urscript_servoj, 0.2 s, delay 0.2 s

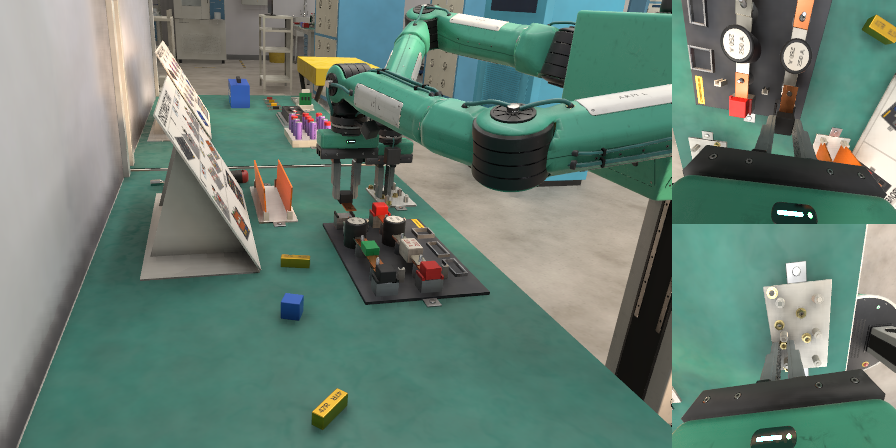R joints 104 59 -123 122 -96 68 -32, 471 -295 822, 0 -1 -100, -100 -8 0, 10. L joints 79 -3 -80 70 75 -96 -19, 602 -137 880, 0 0 -100, 100 1 0, 25. Torso joints 571. Base. Camera 863 861 1229, -22 -90 -38, -97 22 4
servoj([1.8081, 1.0280, -2.1474, 2.1253, -1.6731, 1.1954, -0.5668]) # right
rq_move(232) # right
servoj([1.3741, -0.0578, -1.3920, 1.2158, 1.3169, -1.6772, -0.3234]) # left
rq_move(198) # left
set_torso([0.571])
set_base([0.000, 0.000, 0.0000])

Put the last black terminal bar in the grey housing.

servoj([1.8070, 1.0278, -2.1480, 2.1244, -1.6735, 1.1946, -0.5676]) # right
rq_move(254) # right
servoj([1.3691, -0.0553, -1.3932, 1.2147, 1.3118, -1.6693, -0.3255]) # left
rq_move(255) # left
set_base([0.000, 0.000, -0.0002])
